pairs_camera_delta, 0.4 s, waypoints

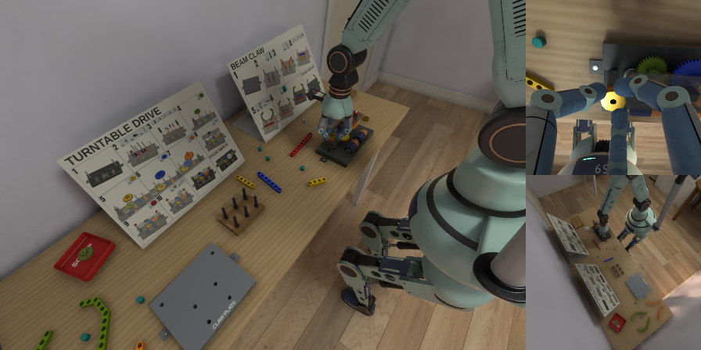R 224 -132 803, 6 65 76, 92 -34 21, 18, tips 0 -17 145, 16 0 144, -12 15 145. Base. Camera 1355, -6 -65 -76

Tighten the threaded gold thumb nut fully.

position x=+0 y=+1 z=-2 rotation rx=+0.7 ry=+6.7 rz=+8.0 grip=-15 thumb thumb_x=+1 thumb_y=+21 thumb_z=-12 index index_x=-29 index_y=+6 index_z=-14 middle middle_x=+14 middle_y=-34 middle_z=-19 | base forward=+0 left=+0 turn_left=+0.0
